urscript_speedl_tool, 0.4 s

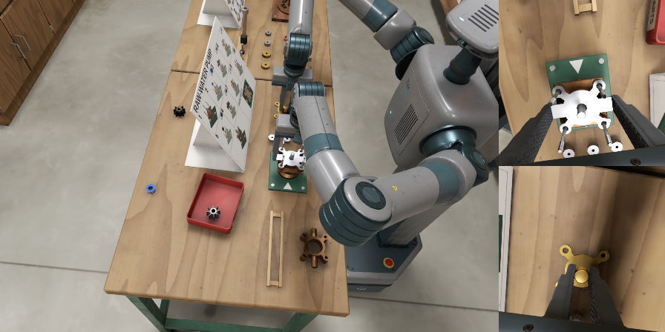R 184 921 876, 0 100 0, 100 0 -8, 21. L 178 860 612, 0 100 0, -100 0 8, 91. Base. Camera 944, 5 83 55, 100 -6 0

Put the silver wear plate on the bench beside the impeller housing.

speedl(in_tool([0.000, 0.000, 0.000, 0.00, 0.00, 0.00]), a=5) # right
rq_move(190) # right
speedl(in_tool([0.001, -0.001, 0.000, 0.00, 0.00, 0.00]), a=5) # left
rq_move(93) # left
set_base([0.000, 0.000, 0.000])
